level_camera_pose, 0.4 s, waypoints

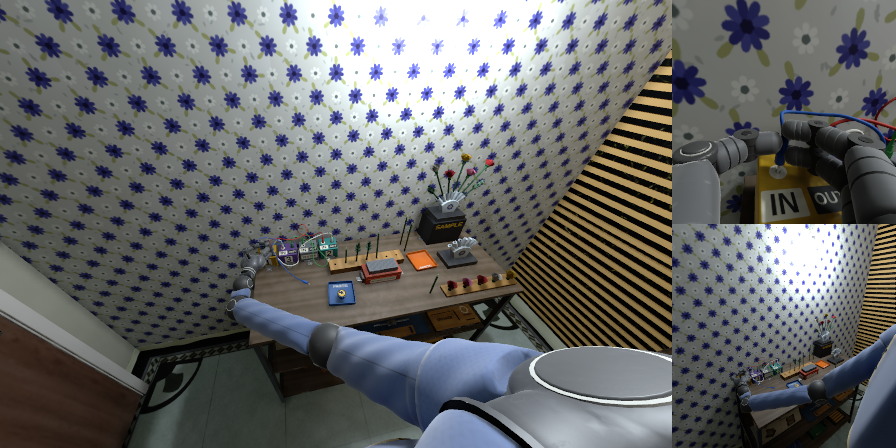R -380 790 829, 1 7 100, 100 -8 -1, 0, tips 0 -13 158, 15 7 160, -15 11 160. Base. Head -20 38. Camera 900, 0 62 78, 100 0 0
R405697457501507600600492499000t500500500i500500500m500500500 B500500500 E500500

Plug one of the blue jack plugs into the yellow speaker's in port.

R405700456501507600600492499000t500522485i500481488m500480488
